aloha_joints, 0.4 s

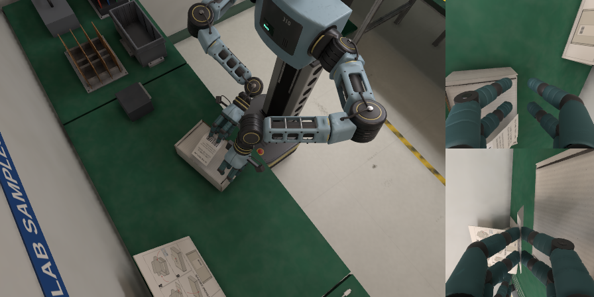R joints 86 -7 -106 91 20 -82 -78, 512 163 168, 88 19 -44, -43 -9 -90, 0, tips 18 -5 129, 19 5 130, -19 5 130, -19 -5 129. L joints 112 59 -114 101 -96 71 55, 553 305 182, 33 7 -94, 92 20 34, 19, tips 19 18 131, 19 -18 131, -19 -18 131, -19 18 131. Torso joints 686. Base. Camera 779 534 1102, -26 -31 -91, -81 59 2
[1.954, 1.032, -1.993, 1.771, -1.683, 1.236, 0.964, 0.17, 0.019, 0.018, 0.131, 0.019, -0.018, 0.131, -0.019, -0.018, 0.131, -0.019, 0.018, 0.131, 1.492, -0.129, -1.842, 1.590, 0.343, -1.423, -1.356, 0.00, 0.018, -0.005, 0.129, 0.019, 0.005, 0.130, -0.019, 0.005, 0.130, -0.019, -0.005, 0.129, 0.686, 0.000, 0.000, 0.000]

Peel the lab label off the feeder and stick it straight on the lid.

[1.943, 1.003, -1.991, 1.759, -1.684, 1.228, 0.983, 0.17, 0.019, 0.018, 0.131, 0.019, -0.018, 0.131, -0.019, -0.018, 0.131, -0.019, 0.019, 0.131, 1.487, -0.126, -1.849, 1.591, 0.336, -1.420, -1.350, 0.00, 0.018, 0.020, 0.112, 0.019, -0.032, 0.098, -0.019, -0.032, 0.098, -0.019, 0.031, 0.100, 0.686, 0.000, 0.000, 0.000]
